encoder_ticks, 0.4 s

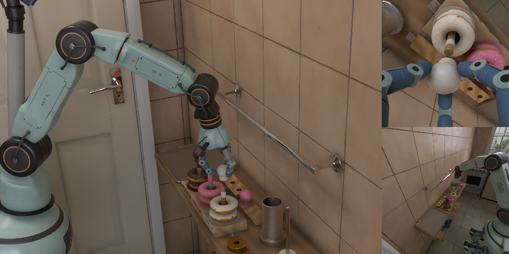R joints 19 18 92 11 52 -136, 509 -149 182, 18 4 -98, -36 93 -3, 34, tips 0 -26 146, 21 12 146, -21 12 146. Torso joints 189. Base. Camera 233 -1442 903, 14 90 -40, 98 -18 -7
2264,2249,3094,2177,2637,498,34,0,-26,146,21,12,146,-21,12,146,189,0,0,2048

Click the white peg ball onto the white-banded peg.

2269,2247,3116,2183,2607,485,18,0,-18,143,11,5,142,-12,7,142,189,0,0,2048
